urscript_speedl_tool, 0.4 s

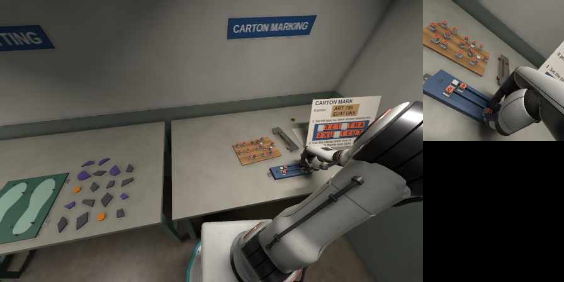R 497 679 433, 1 100 1, -11 -1 99, 5, tips 22 48 176, 22 85 178, 9 62 102, -14 57 90, -30 54 82. Base. Camera 729, 0 74 67, 100 0 0

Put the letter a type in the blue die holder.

speedl(in_tool([0.118, 0.047, -0.096, -0.01, 0.02, -0.02]), a=5)
rq_move(206)
set_thumb([-0.001, -0.040, 0.000])
set_index([-0.002, 0.041, 0.000])
set_middle([-0.001, 0.002, 0.005])
set_ring([0.000, 0.000, 0.008])
set_little([-0.001, 0.002, 0.004])
set_base([0.000, 0.000, 0.000])
